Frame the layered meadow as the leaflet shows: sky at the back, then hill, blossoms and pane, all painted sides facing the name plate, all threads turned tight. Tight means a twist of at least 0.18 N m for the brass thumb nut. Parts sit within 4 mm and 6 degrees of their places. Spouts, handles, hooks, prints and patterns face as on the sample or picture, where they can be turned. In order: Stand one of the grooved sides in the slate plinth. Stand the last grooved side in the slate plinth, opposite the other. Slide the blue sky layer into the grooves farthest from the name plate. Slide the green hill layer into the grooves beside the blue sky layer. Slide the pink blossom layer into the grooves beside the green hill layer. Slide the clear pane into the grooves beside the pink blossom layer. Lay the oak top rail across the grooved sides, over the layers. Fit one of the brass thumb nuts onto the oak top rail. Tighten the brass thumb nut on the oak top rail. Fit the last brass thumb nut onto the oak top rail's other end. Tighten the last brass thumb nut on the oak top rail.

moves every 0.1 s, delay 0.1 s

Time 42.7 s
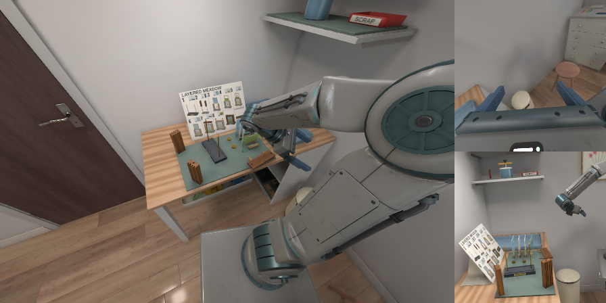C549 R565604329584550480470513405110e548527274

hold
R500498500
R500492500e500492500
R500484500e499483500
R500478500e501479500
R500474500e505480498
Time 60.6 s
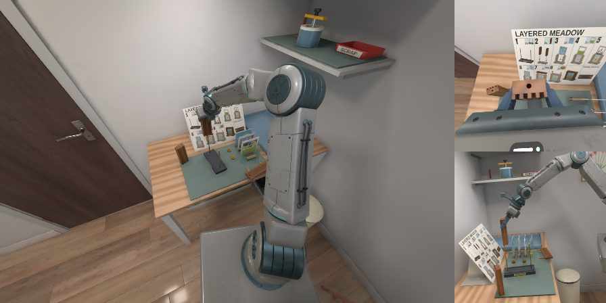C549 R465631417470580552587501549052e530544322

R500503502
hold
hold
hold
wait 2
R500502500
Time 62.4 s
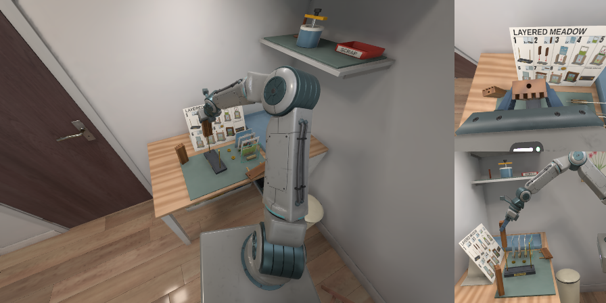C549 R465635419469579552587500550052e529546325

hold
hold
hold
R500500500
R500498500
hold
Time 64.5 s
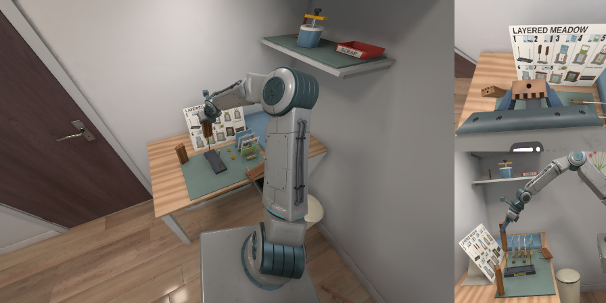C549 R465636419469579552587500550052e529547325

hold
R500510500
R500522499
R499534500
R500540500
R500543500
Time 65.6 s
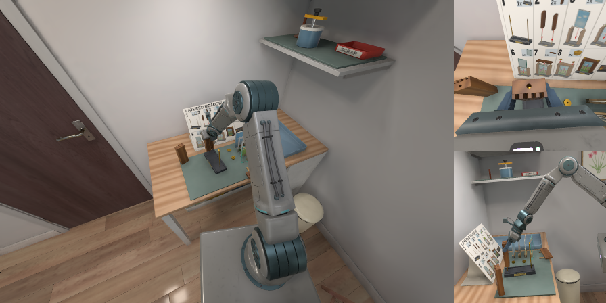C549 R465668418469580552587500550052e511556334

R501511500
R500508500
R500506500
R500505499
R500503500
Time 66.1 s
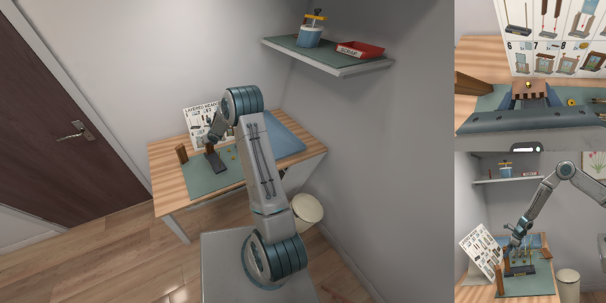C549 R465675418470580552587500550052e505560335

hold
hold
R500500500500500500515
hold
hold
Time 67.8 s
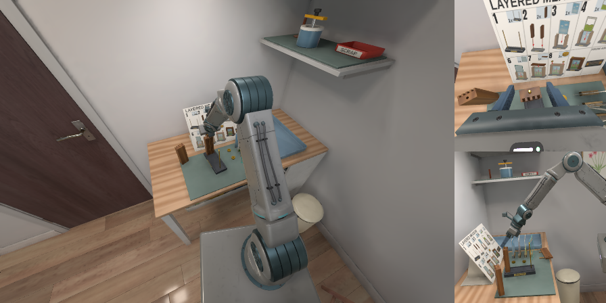C549 R466655419479579557594500534067e507549325

R491456497501517500481e482487474
R488468495500518500500
R484480494500519500500
R479493492501519499500
R475503490501519499500
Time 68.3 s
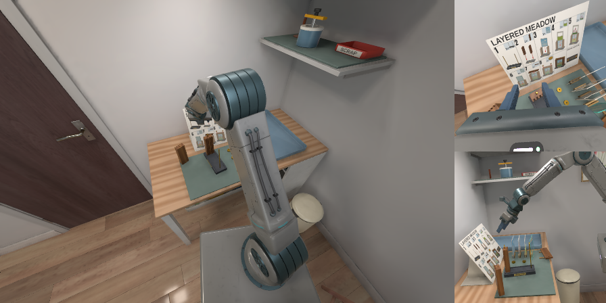C549 R461635417499579561600500502048e497543313

R472513488501519500500
R471521487500519500500
R468529486500519499500
R466534486501518499500
R465537485501518500500
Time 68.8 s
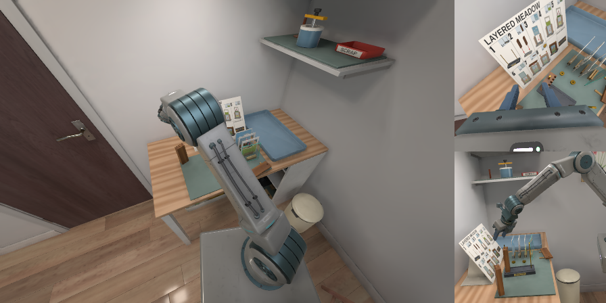C549 R446643411522578558594498466048e476554312

R466536484500518500500
R467536485500518500500
R468534486500517500500
R474527488500513500500
R483518492500509500500
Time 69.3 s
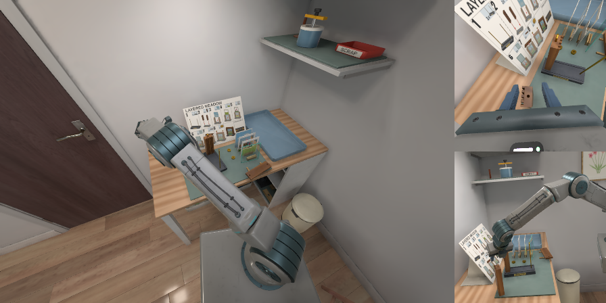C549 R428662402542577548577498437048e457579315

R492509496
R498503498500501500500
hold
hold
hold
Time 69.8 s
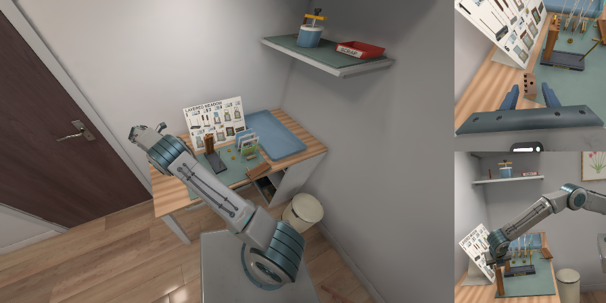C549 R423667400546577545572498430048e454587316

hold
hold
R502509503
R505518506
R507524507
R507525507
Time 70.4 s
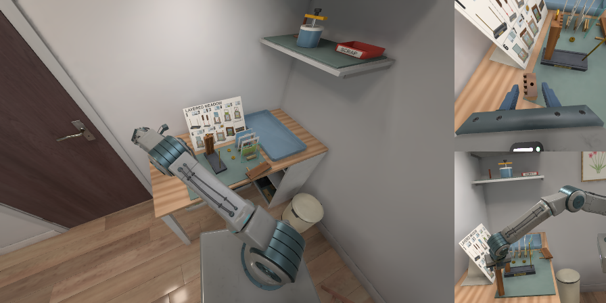C549 R425672402546577545572498431048e454589317

R506522506
R505518505
R503510503
hold
hold
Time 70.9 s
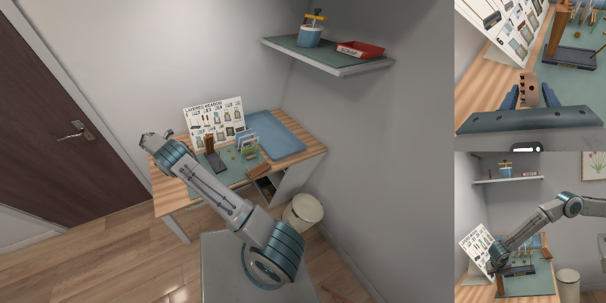C549 R427681404546577545572497430048e453595320

R500499500500501500460
R500500500500501500460
R500500500500500500460
R500500499500500500490
R500500500500500500490
R500500500500500500490
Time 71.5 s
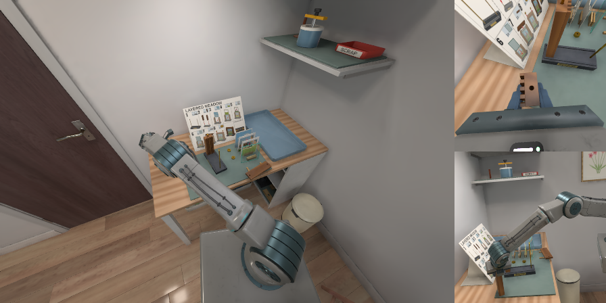C549 R427681404546576545571498430028e453596320

hold
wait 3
R501489500500501500500
R503477499500502500500
R515466496500504500500e506471492
R528462494500506500500
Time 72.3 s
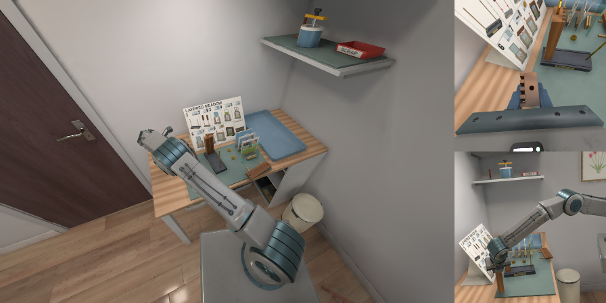C549 R428675404547577544570498428028e454593319

R535459493500506500500
R538460492500507500500
R538460492500507500500
R537460492500507500500
R537460491500507500500
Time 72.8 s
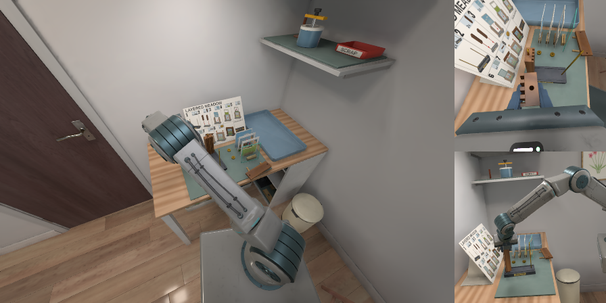C549 R447653400552577538561498421028e462570314

R537460491500507499500
R536461492500506499500
R534464493499506500500
R527471495499505500500
R518480496500504500500
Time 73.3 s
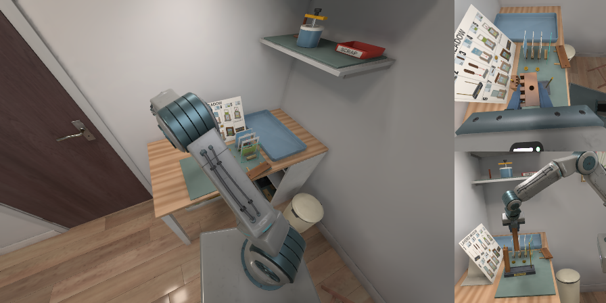C549 R466633395556577532551498414028e475553308

R508490498
R502496500
hold
hold
hold
R510500496
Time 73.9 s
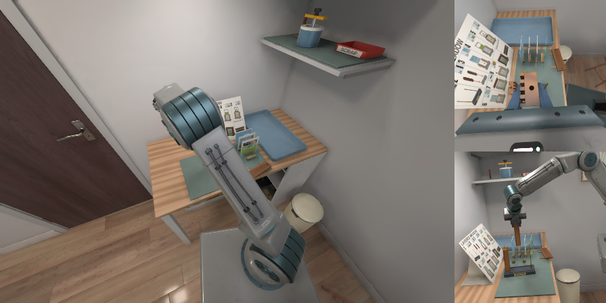C549 R469629395557577530549498413028e478550306

R520501492
R530500488
R534500486e514483485
R530501488e512486487
R522501491
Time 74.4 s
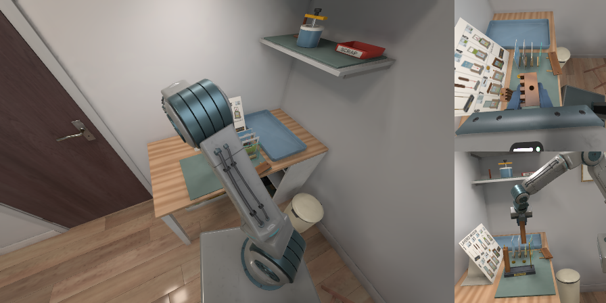C549 R481629390557577530549498413028e483544302

R512502496
R504503498
R500502499500500499500
R499501500
hold
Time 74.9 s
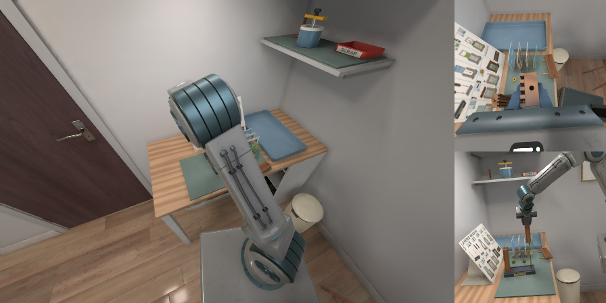C549 R487631387557576530549498413028e486541300

hold
hold
R500502500
R500504501
R500505501
R500504500
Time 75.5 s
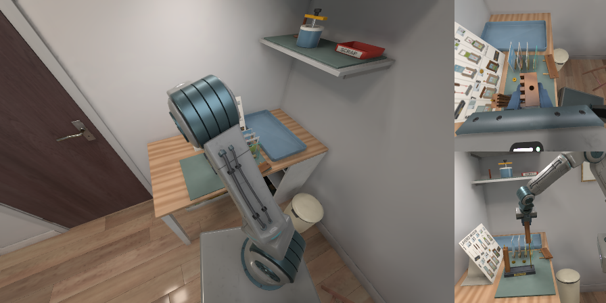C549 R486632388557576530549498413028e485542300

hold
hold
R500500500
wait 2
R501502500
R500505500
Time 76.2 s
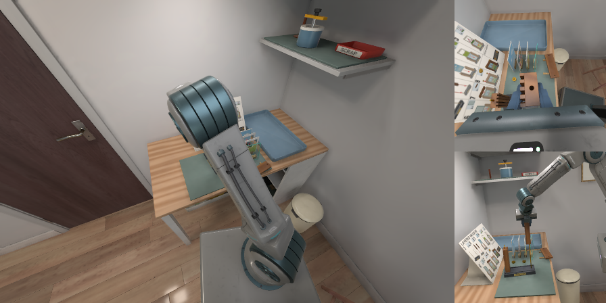C549 R486633388557576530549498413028e485542301

R500506500
R500505500
R500503500
hold
hold
R500501500
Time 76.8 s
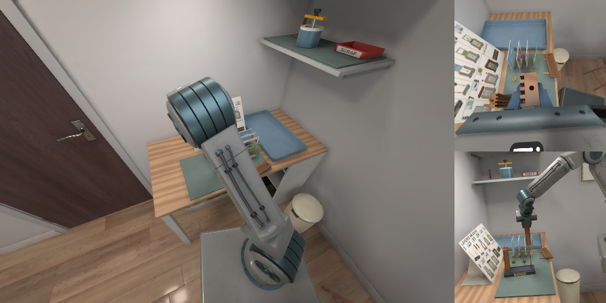C549 R486635388557576530549498413028e484543301

R500499500
R500498500
R501498501
R501501501
R500504500
hold
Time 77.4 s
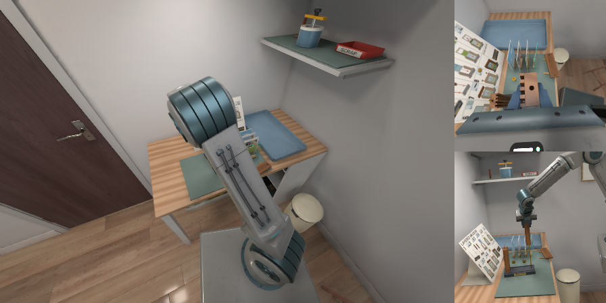C549 R487634388557576530549497413028e484543301

R500503500
hold
hold
R500501500
R500499500
R500498500
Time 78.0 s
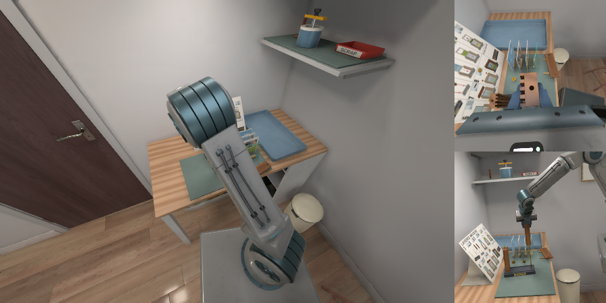C549 R486635388557576530549497413028e484543301

R500498499
R500501499
R500504499
R500503500
R500501500
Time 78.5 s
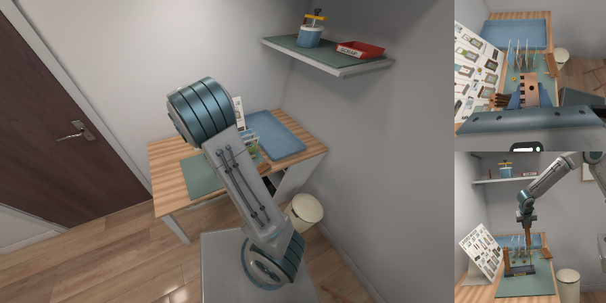C549 R486635387557576530549498413028e484543301

hold
hold
R500510500
R500523500
R500534500
R500539500
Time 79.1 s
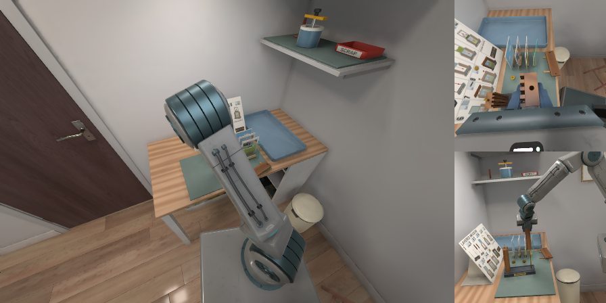C549 R486641387557576530549498413028e482545303

R500542500
R500543500
R500542500
R500538500
R500529500e486518507
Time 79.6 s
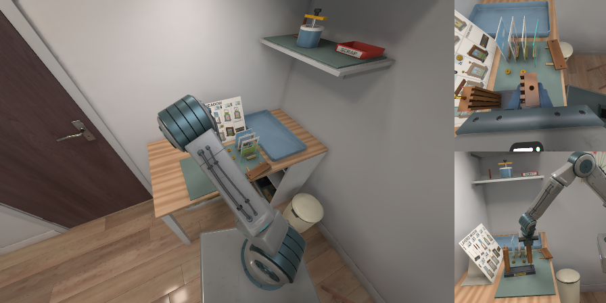C549 R487665387557576530549498413028e474555310

R499519500
R499511500
R500508500
R500506500
R500505500
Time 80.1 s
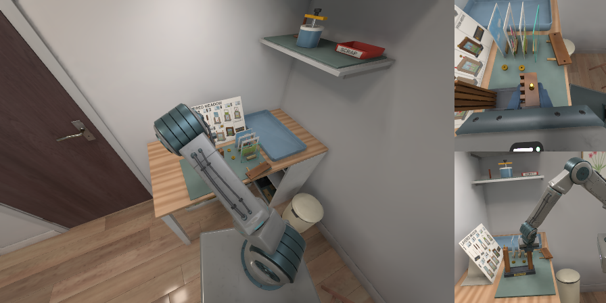C549 R487674387557576530549498413028e469562313

R500503500
hold
hold
R500500500500500500515
hold
hold
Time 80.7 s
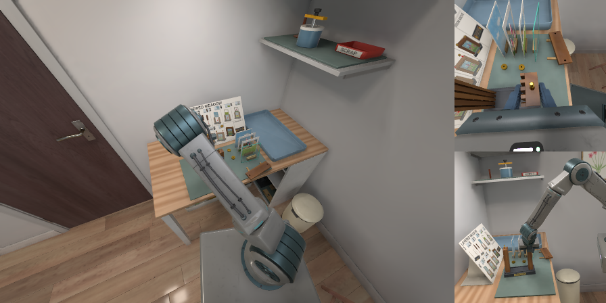C549 R487675387557576530549498413036e468563313

hold
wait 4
R500490500
R500478500
R501465500
R501456500
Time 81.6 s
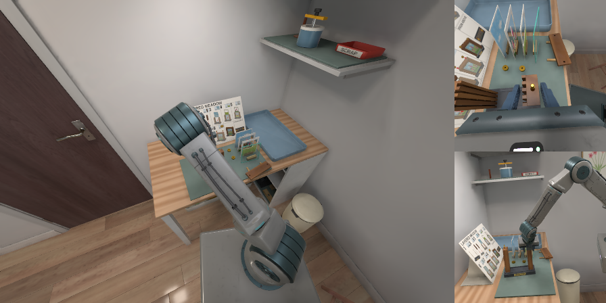C549 R487671387557576530549498413043e470560312

R501452501
R504454504499500502500
R512471517497501506500
R522491530494502510481
R527506537493502512500
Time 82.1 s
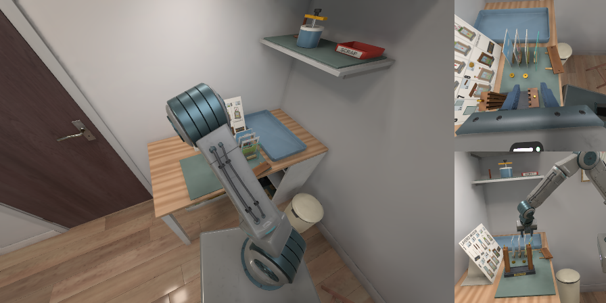C549 R488649389555578530549498413043e482548308

R527513538493502512500
R527515537494502513500
R527515537494502513500
R528515537494502513500
R527515537494503513500
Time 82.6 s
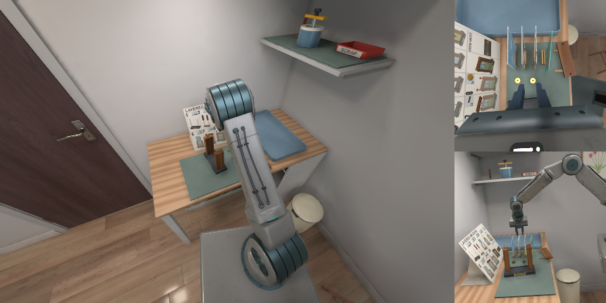C549 R503655410535593515545498411024e498554327

R526514538494503513500
R526514537494502514500
R526514536494502513500
R524513533495502512500
R518510526497501510500
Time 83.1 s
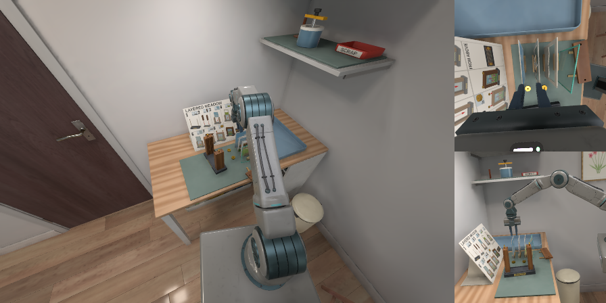C549 R516662428513599503542498409024e517573347

R512506518498501507500
R506502509
hold
hold
R500500500
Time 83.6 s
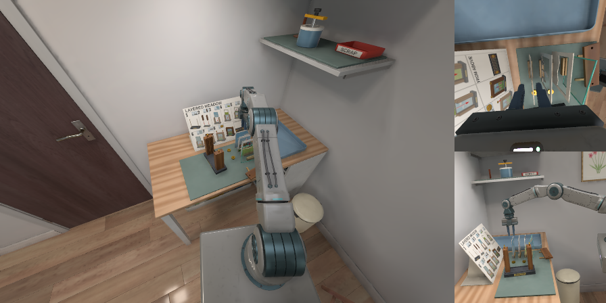C549 R523666439500600498540498408024e525587354

hold
hold
hold
R501506498
R502512497
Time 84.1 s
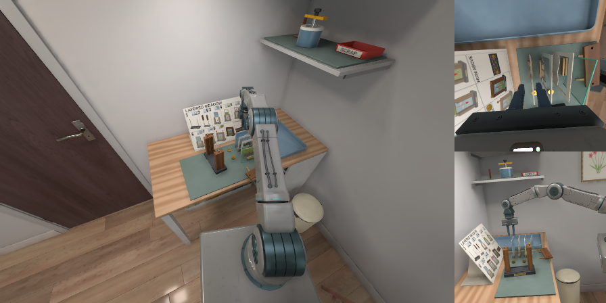C549 R523666439500600498540498408024e525587354

R502513497
R501511498
R500507499
hold
hold
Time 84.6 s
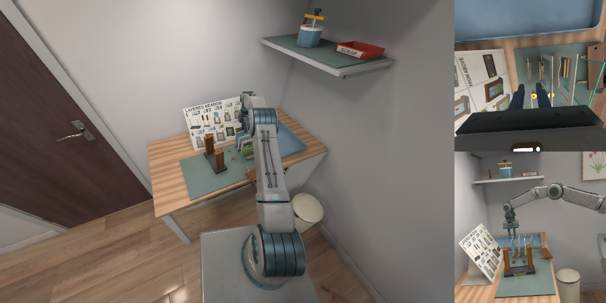C549 R524672438500600498540498408024e525587354

R500499500500500500476
hold
hold
hold
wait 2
R500490501
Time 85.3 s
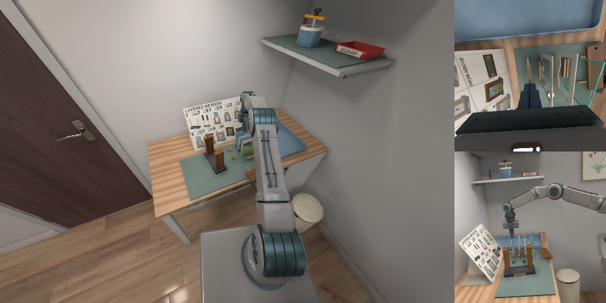C549 R524672438500600498540498408001e525587354

R499477502500501500500
R499463502500505500500
R499455501500509501500
R500449501500512501500
R500448499499514500500
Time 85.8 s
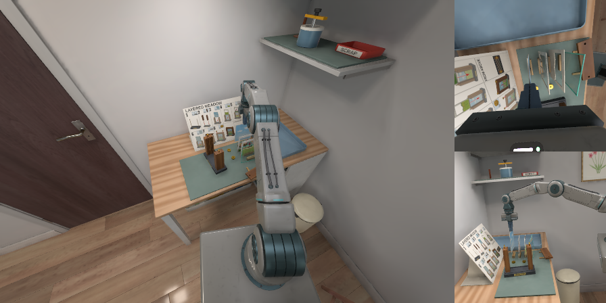C549 R523657439499600498533499406001e525583352

R496448497499516500500
R492450494500517501500
R490453491500517501500
R487457489500517500500
R482463486500518500500
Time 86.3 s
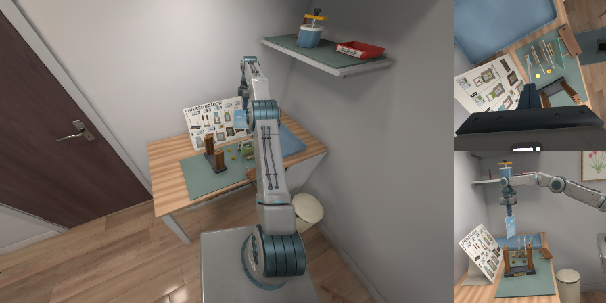C549 R521630437498600498504498400001e524578350

R479467483500518501500
R478472480500518501500
R476478479500518501500e484471478
R472482477500518501500
R470485475500518500500
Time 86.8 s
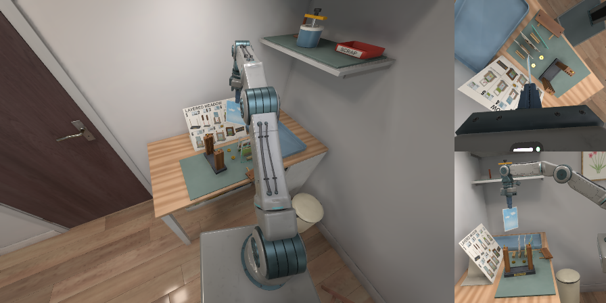C549 R508612426498600499466498406001e517563340

R469487474500518500500
R468490474500518501500
R467491473500517501500
R469493473500517501500
R473501476500518501500
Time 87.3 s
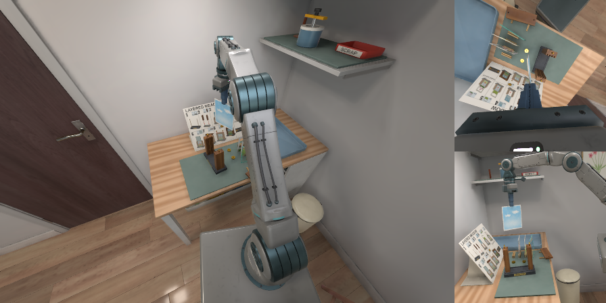C549 R490606412498600501437499422001e509550326

R476510480500518500500
R482522486500517500500
R487530490500516501500
R494529494500512501500
R498523498500508500500
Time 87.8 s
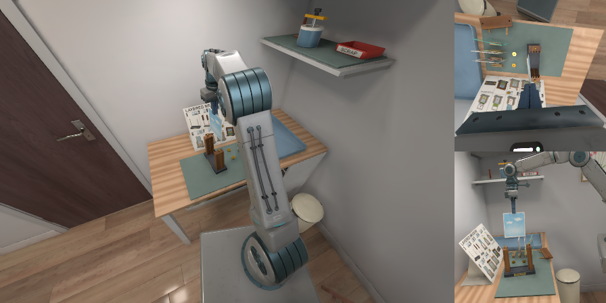C549 R480616403498600502416499446001e504544317

R500515500500504500500
R500508500
hold
hold
hold
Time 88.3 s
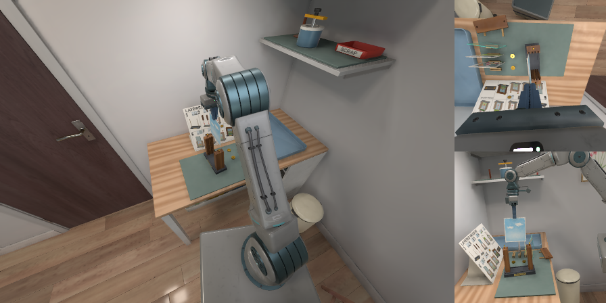C549 R480621403498600502413499450001e502545318

hold
hold
R500508500
R500516500
R500516500
R500511500
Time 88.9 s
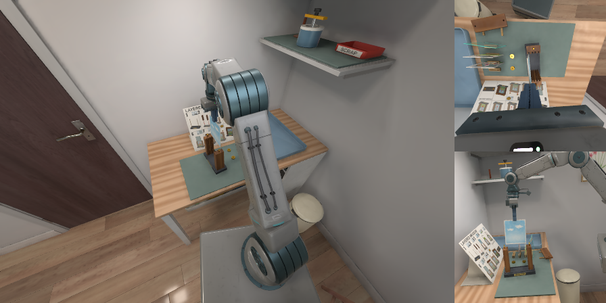C549 R480626403498600502413499450001e502545318

R501507498
R502505496
R502505497
R501505498
R501504499
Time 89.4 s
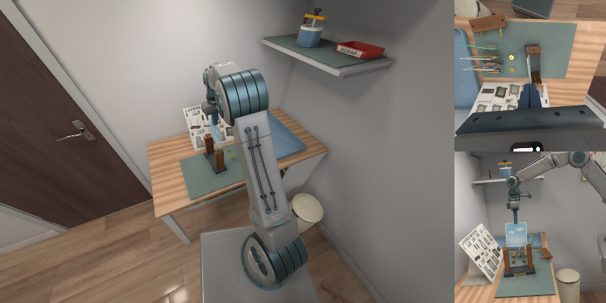C549 R480629402498600502413499450001e502545318

hold
hold
hold
R498507504498500499500
R496515506497500498500
R496526505497500498500
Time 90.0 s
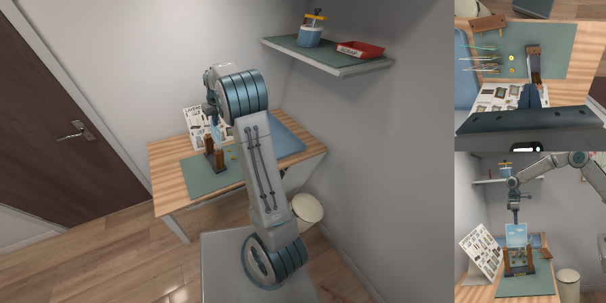C549 R480630402498600502413499450001e502546319

R498532502
R500538500
R501542500
R500542500
R500538500e491514511
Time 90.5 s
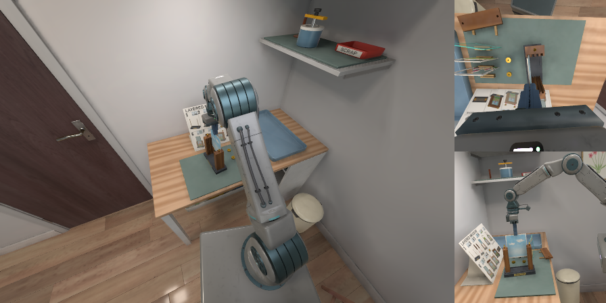C549 R479647403500600498413499450001e498553326

R500530500
R500521500
R501514500
R501510500
R500505500
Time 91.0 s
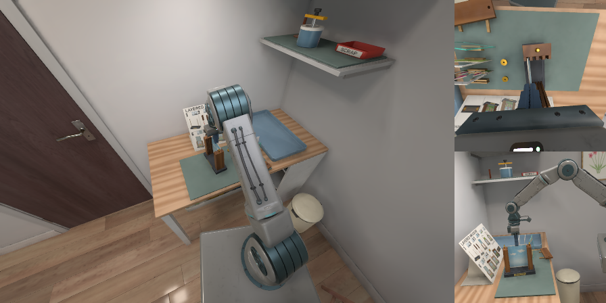C549 R479664403500600498413499450001e496559330

hold
hold
R500500500500500500510
R500500500500500500506
hold
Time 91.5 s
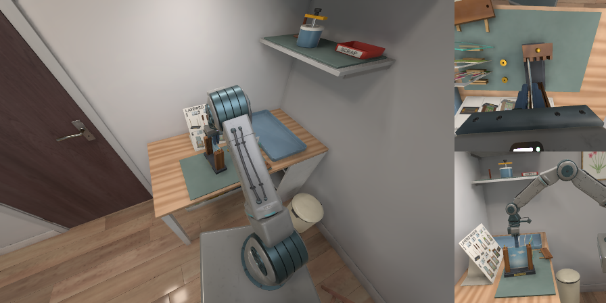C549 R479666403500600498413499450011e496559331

hold
hold
hold
R500488500498504499500
R501475499497508498500
R502464499496512498500
